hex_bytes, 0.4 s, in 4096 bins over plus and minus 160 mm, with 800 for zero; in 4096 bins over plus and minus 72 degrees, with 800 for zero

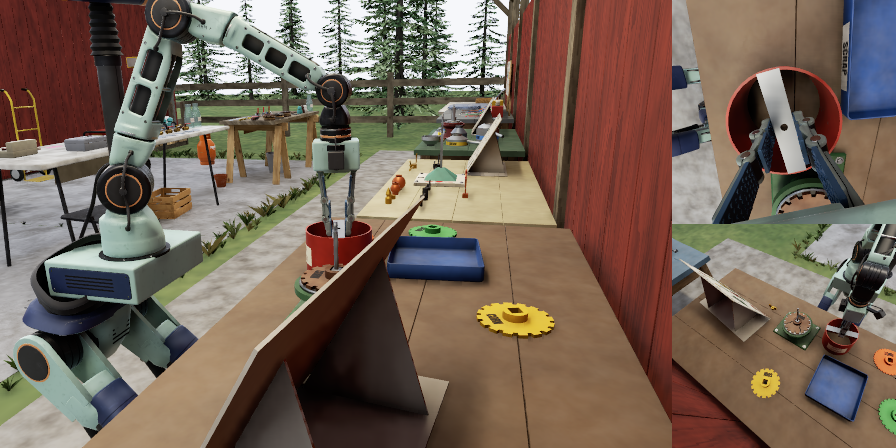R -2 309 1089, 1 100 0, 100 -1 -1, 27. Base. Camera 417, -1 27 96, 100 2 0

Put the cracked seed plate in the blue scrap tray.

7FF8047B1800800800B5F800800800
